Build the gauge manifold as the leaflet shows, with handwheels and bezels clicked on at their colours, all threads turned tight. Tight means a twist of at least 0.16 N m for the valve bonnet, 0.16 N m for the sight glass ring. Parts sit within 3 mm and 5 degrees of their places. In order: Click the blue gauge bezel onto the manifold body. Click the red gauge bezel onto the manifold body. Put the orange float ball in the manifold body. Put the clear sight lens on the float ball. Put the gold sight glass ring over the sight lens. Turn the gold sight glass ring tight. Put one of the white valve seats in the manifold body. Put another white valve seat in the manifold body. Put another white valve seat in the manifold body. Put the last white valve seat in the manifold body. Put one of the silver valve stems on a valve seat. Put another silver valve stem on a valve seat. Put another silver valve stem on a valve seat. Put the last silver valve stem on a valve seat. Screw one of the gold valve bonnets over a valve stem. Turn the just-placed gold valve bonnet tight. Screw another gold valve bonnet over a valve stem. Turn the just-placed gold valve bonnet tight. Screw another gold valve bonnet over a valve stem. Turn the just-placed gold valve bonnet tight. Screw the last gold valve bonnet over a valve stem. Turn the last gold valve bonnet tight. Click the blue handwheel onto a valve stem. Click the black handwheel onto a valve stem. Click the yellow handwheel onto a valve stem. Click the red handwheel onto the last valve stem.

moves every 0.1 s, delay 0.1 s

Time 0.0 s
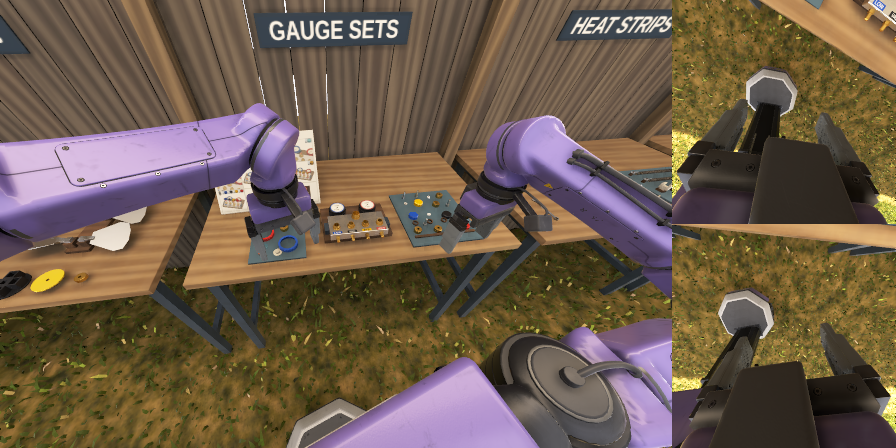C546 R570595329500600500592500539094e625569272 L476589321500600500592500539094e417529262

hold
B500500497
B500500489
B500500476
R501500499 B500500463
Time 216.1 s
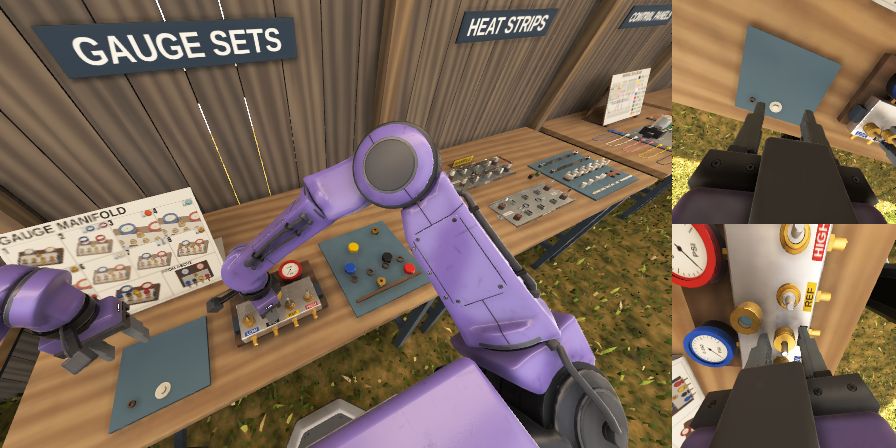C546 R455647312500600500565500424039e519536310 L391627287500600500583500556050e369562207

R504460505500496500500
R511452511500492500500
R522455522500489500500
R534465533499487500500e547489513
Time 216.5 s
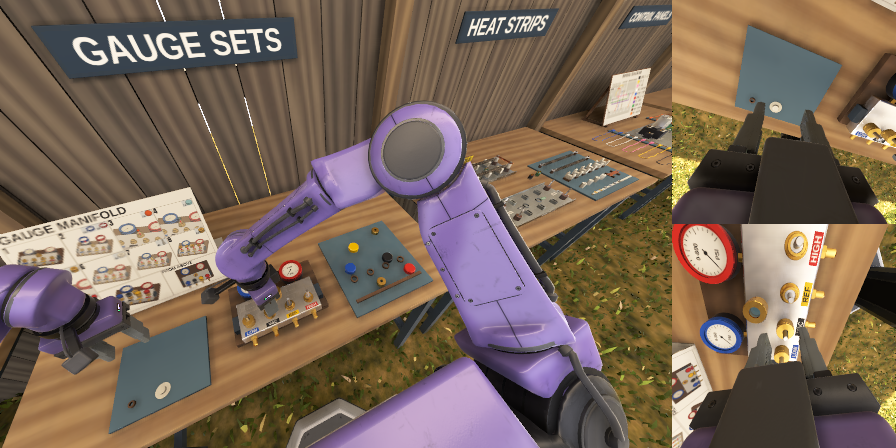C546 R457633314499600500569501428039e527528308 L392628287500600500583500556050e369562207

R542477542499485499500e550498519
R545486546499485499500e550504520
R546493547500485499500e547508518
R547498547500485499500e546511515
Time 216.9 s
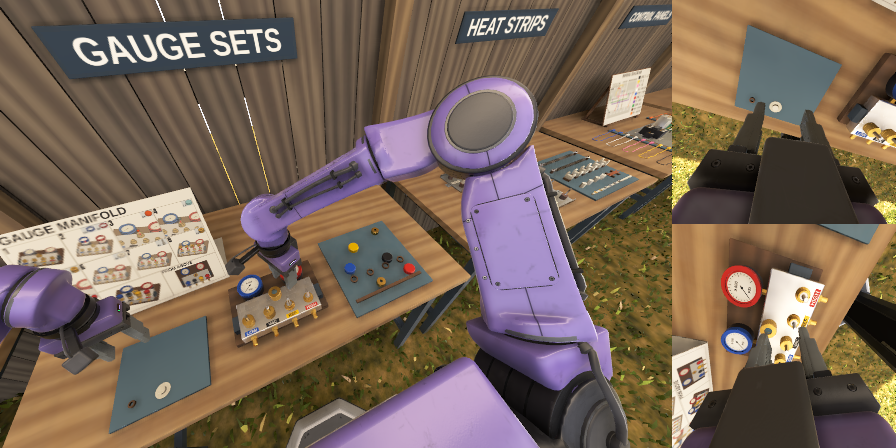C546 R471625328499600500581500441039e544528314 L391628287500600500583500556050e368562207

R547500546500485499500e544514513
R547501547500485500500e542515511
R546500547501485500500e540516509
R546500547501485500500e537517508
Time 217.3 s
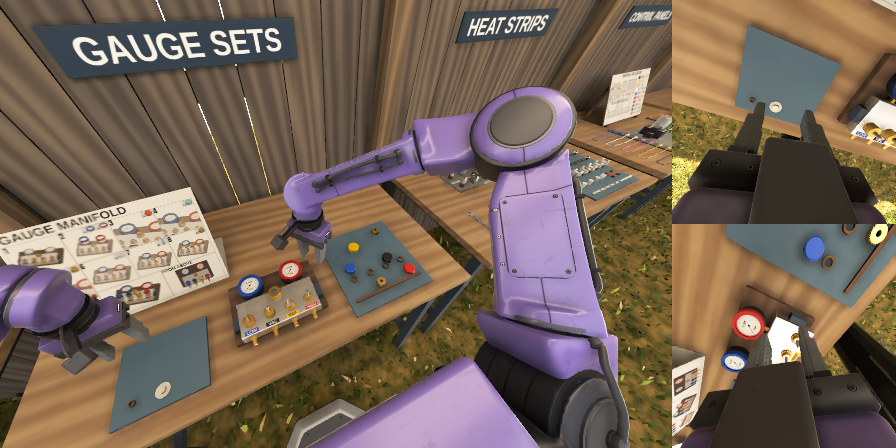C546 R488625344499600499590500457039e560533318 L391627287500600500583500556050e369562207

R546500547501485499500e534519506
R546500547500486499500e531519505
R546500547500486499500e527519504
R546501547500485500500e524519503
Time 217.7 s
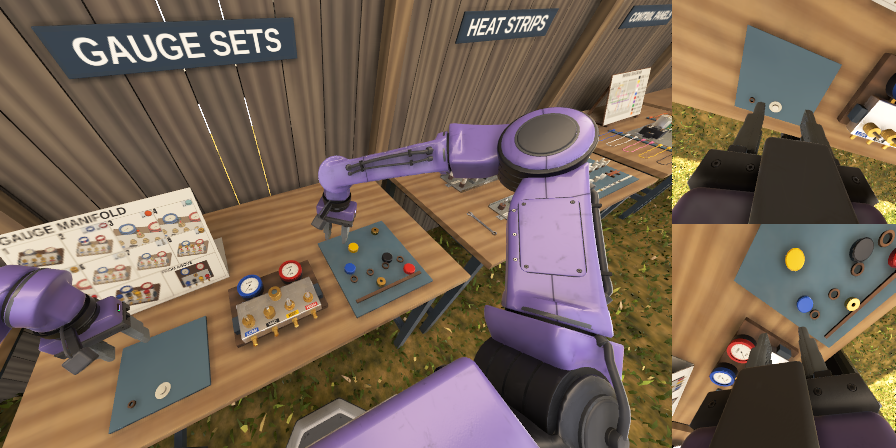C546 R504625361500600500597500474039e572540320 L391628287500600500583500556050e369562207

R546502547501485500500e520520504
R546505546501485500500e516521505
R544510546501485499500e511522506
R543518544500485499500
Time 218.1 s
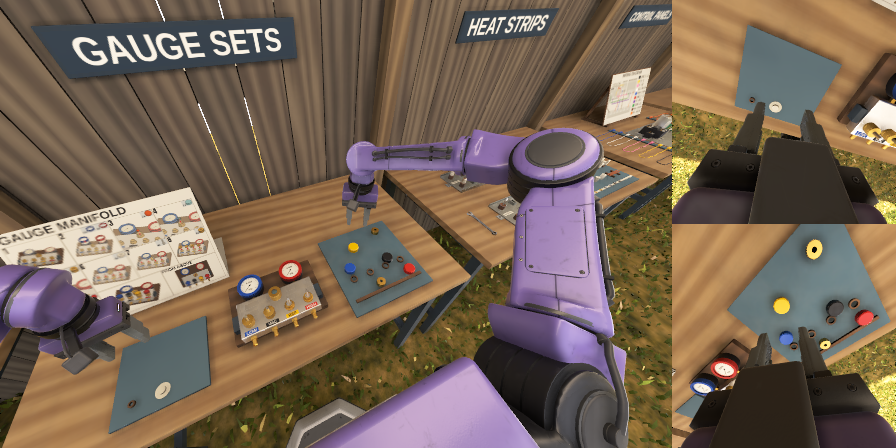C546 R520626377499600500600500492039e578547321 L391627287500600500583500556050e368562207

R539529540500485500500
R533539534500486500500
R524547525501486500500
R516548517501487500500
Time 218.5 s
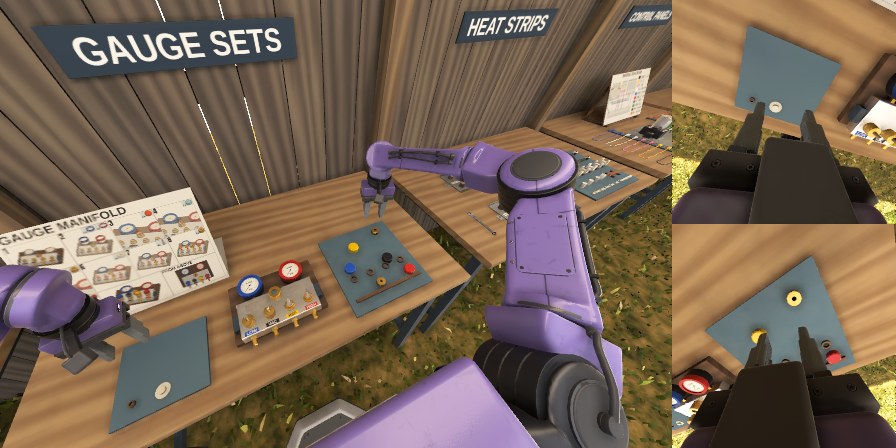C546 R534636391500600499600500510039e578557325 L391627287500600500583500556050e369562207

R508542509501490500500e495524507
R502534504501492500500
R499523502
R499514501
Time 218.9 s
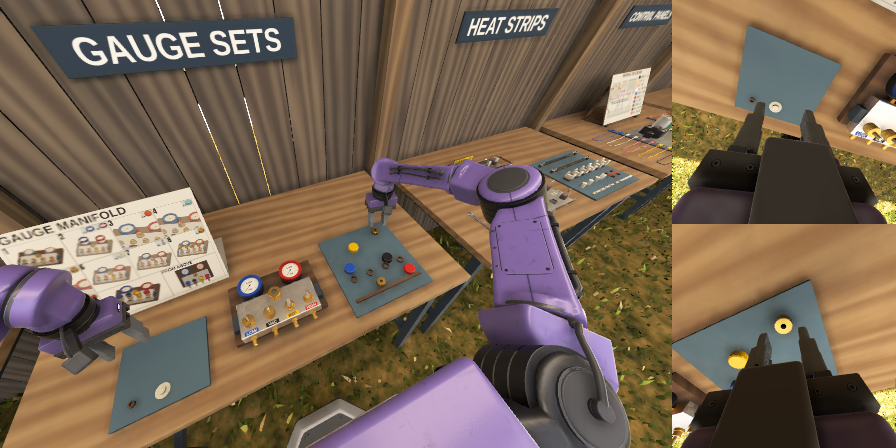C546 R537651394500600499598500522039e576564327 L391627287500600500583500556050e369562207

R499506500
R500503499
hold
R500501500
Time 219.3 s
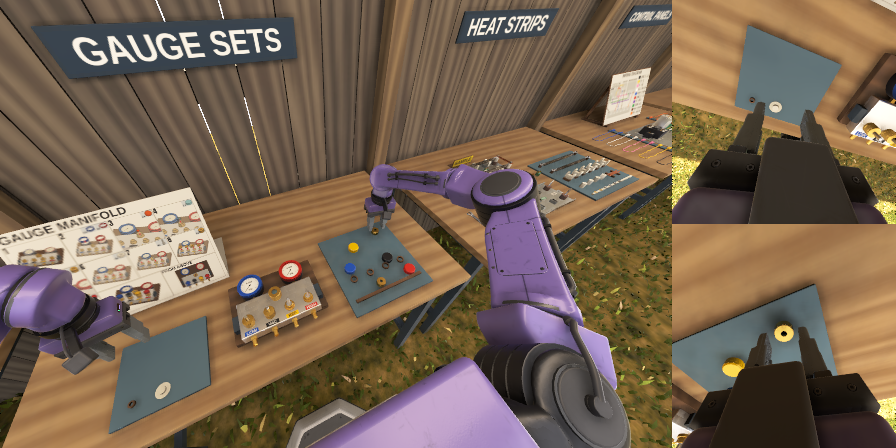C546 R537653394500600500597500523039e575565327 L391628287500600500583500556050e369562207

hold
hold
hold
R500505500
R500511500
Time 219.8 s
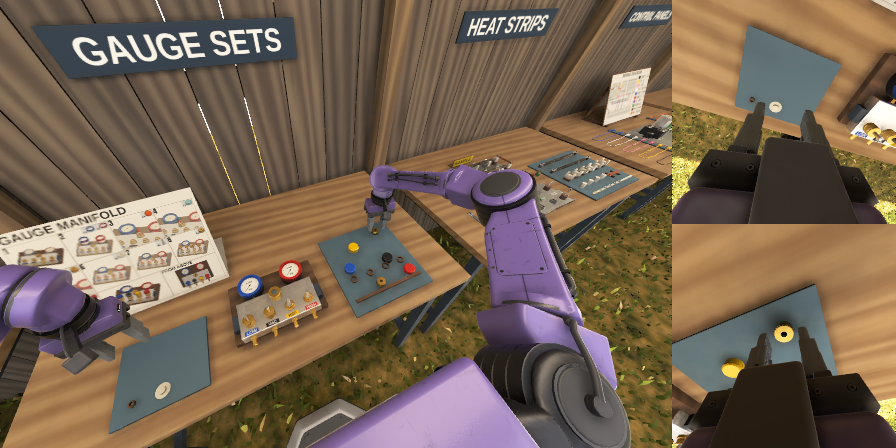C546 R537654394500600500597500523039e575565327 L391628287500600500583500556050e369562207

R500515499
R500514500
R500510500
R500505500
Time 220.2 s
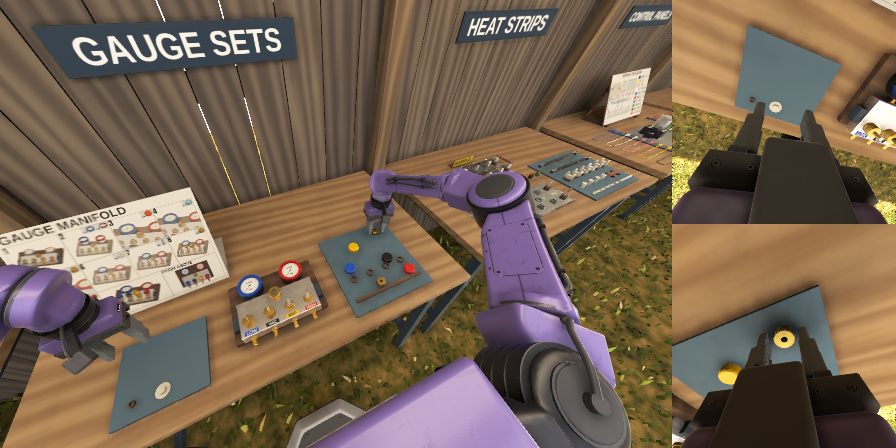C546 R537658394500600500597500523039e574567328 L391628287500600500583500556050e369562207

hold
hold
R500500500
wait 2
R500500500500500500461
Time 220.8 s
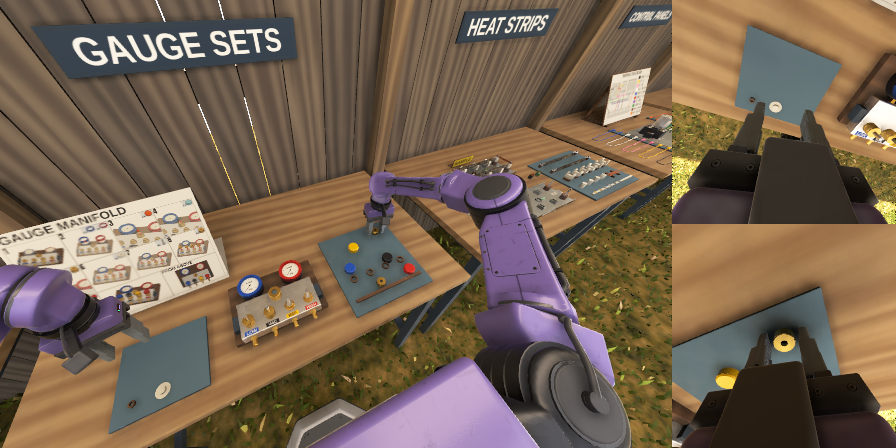C546 R537659394500600500597500523039e574567328 L391628287500600500583500556050e369562207

hold
hold
hold
R499494499500499500500
R499483499500497500500
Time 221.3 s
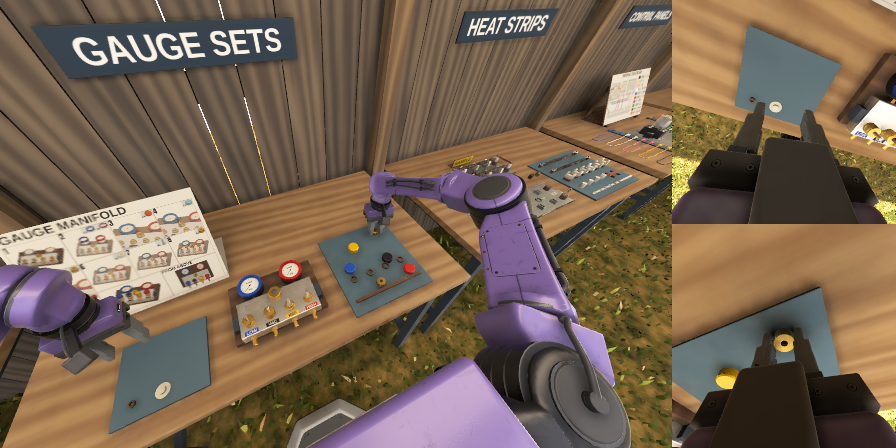C546 R537659394500600500597500523027e574567328 L391628287500600500583500556050e369562207

R497467496500493500500
R493453492500489500500e513478492
R486446483500487500500e516476490
R478448475500486500500
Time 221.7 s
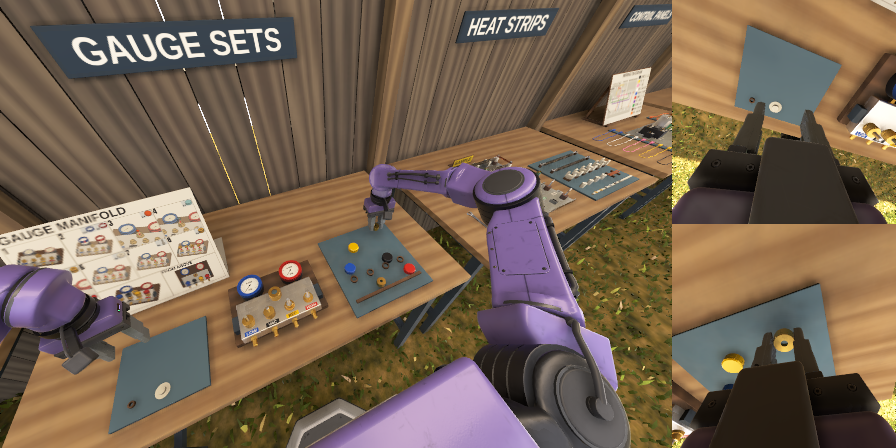C546 R535648392500600500595500532027e578560326 L391628287500600500583500556050e369562207

R470456466499486500500
R464467459499485500500
R459478454499485500500e501483494
R457487452499485500500e497488497
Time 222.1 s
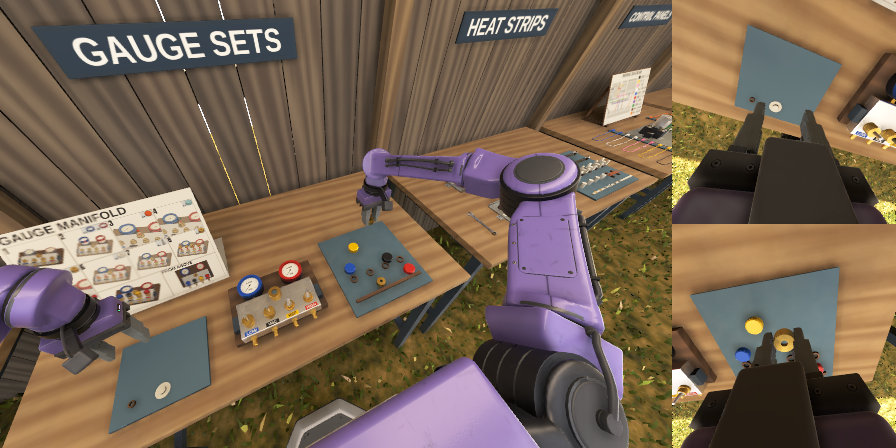C546 R525633381500600500588500548027e581552322 L391628287500600500583500556050e369562207

R456494451499485500500e491490500
R456497450499485500500e487490501
R456499450500485500500e484490502
R456500450500485500500e480491503
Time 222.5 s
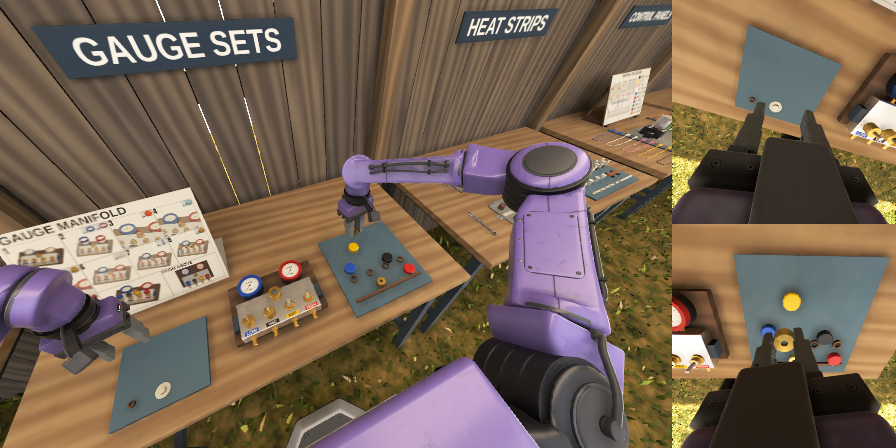C546 R510630364500600500578500563027e577549322 L391627287500600500583500556050e368562207

R456500450500485500500e476491504
R456500450499485500500e473492504
R456500450499486501500e470492504
R456501450499486501500e466493503
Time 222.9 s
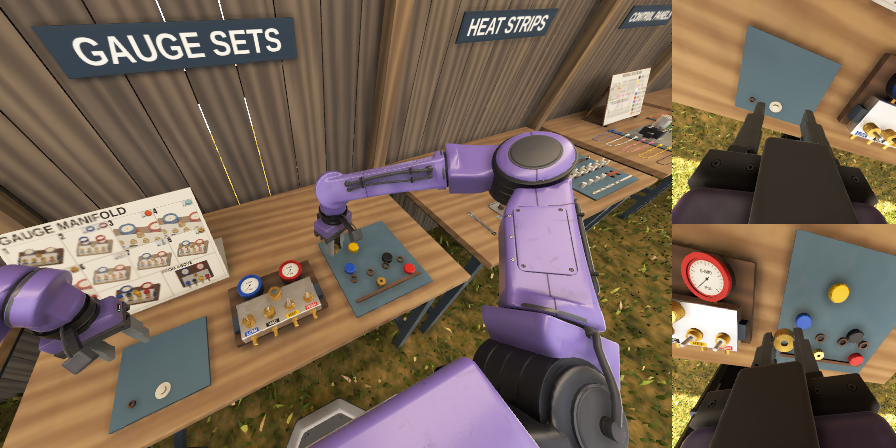C546 R494630347500600500565499576027e568546324 L391627287500600500583500556050e369562207

R456502451500485500500e463494503
R456504451500485500500e460497502
R459506453500486500500e459499501
R462510457499487501500e460502500
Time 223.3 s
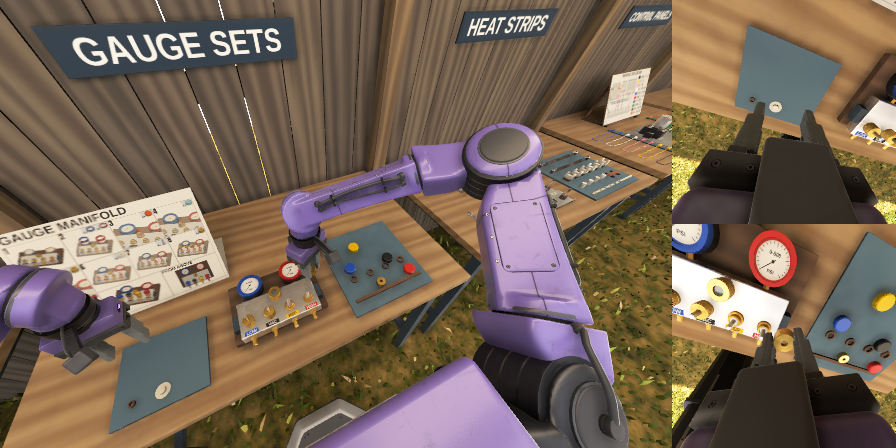C546 R478631329501600500551499586027e554544325 L391628287500600500583500556050e369562207

R470514465499489501500e466506500
R479519477500491501500e474509501
R489519487e484510502
R496515495
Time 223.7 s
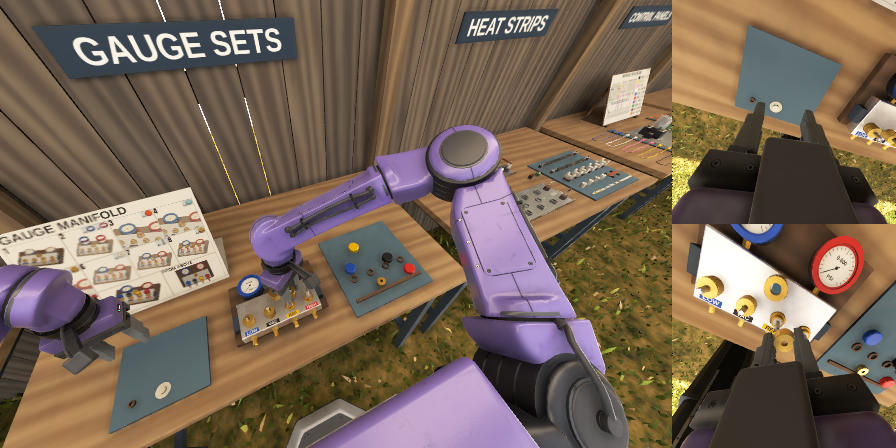C546 R468636318500600500539500592027e543546325 L392627287500600500583500556050e369562207

R499509499
R500505500
hold
hold
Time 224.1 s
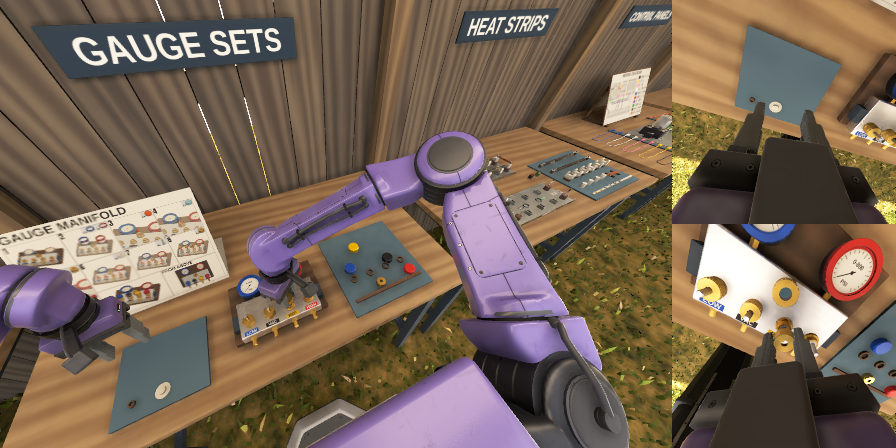C546 R467640317500600500538500592027e542548325 L391627287500600500583500556050e369562207

hold
hold
R500505500
R500510500
R500513500
